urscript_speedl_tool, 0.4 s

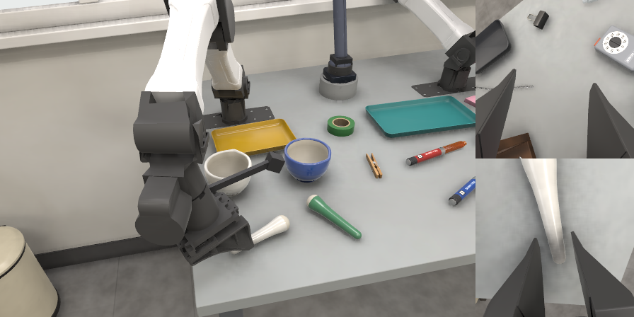R -19 466 401, 24 97 1, 50 -12 -86, 33. L 597 362 689, 11 65 -75, -78 53 35, 75. Camera 1289, -4 60 80, 100 6 0

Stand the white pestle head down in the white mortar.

speedl(in_tool([-0.005, -0.001, 0.018, 0.00, 0.00, 0.01]), a=5) # right
rq_move(143) # right
speedl(in_tool([0.000, 0.000, 0.000, 0.00, 0.00, 0.00]), a=5) # left
rq_move(0) # left
